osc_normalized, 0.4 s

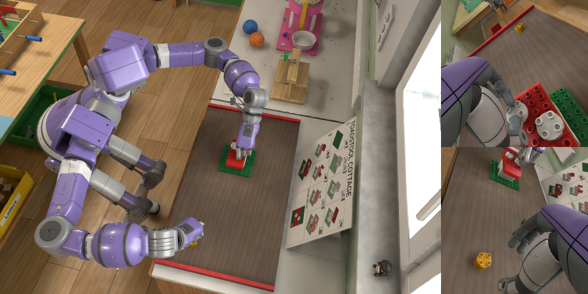R 460 -363 130, 0 0 -100, 43 90 0, 44, tips 15 17 124, 24 76 125, 6 76 125, -10 40 66. L 550 22 90, 0 -3 -100, 2 100 -3, 8, tips 18 -31 107, 18 -62 108, 7 -45 65, -10 -43 58. Base. Camera 664 -801 1290, -13 56 -81, 97 24 0

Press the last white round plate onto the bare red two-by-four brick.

[0.000, 0.000, 0.000, 0.000, 0.000, 0.000, 0.08, 0.000, 0.000, 0.000, 0.000, 0.000, 0.000, 0.000, 0.000, 0.000, 0.000, 0.000, 0.000, 0.011, -0.005, -0.030, -0.006, 0.006, -0.038, 1.00, 0.000, 0.000, 0.000, 0.000, 0.000, 0.000, 0.000, 0.000, 0.000, 0.000, 0.000, 0.000, 0.000, 0.000, 0.000]
